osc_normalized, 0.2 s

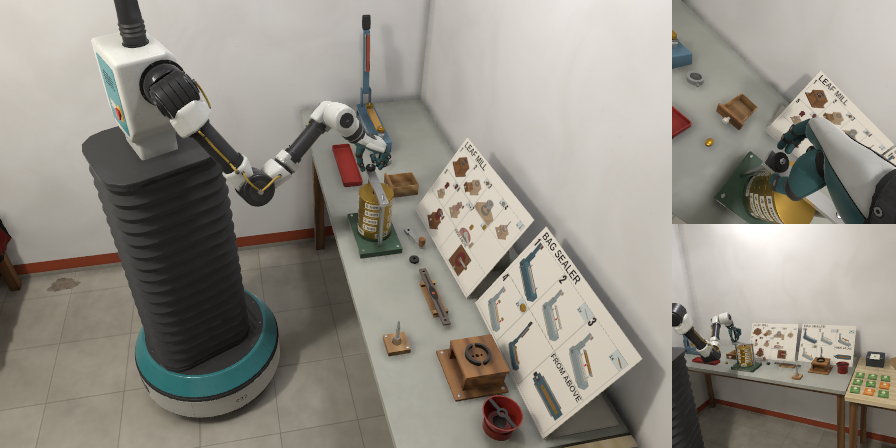R 520 -349 220, 0 -1 -100, 96 -29 0, 38, tips 15 21 124, 24 73 125, 7 74 125, -10 40 66, -22 39 59. Base. Camera -392 -1488 1215, 43 63 -65, 82 -57 0

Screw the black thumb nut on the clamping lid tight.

[-0.001, -0.001, -0.003, 0.004, 0.010, 0.629, 0.33, 0.001, 0.030, 0.000, 0.002, -0.036, -0.001, 0.000, -0.033, 0.003, 0.000, 0.000, 0.000, 0.000, 0.000, 0.000, 0.000, 0.000, 0.000]
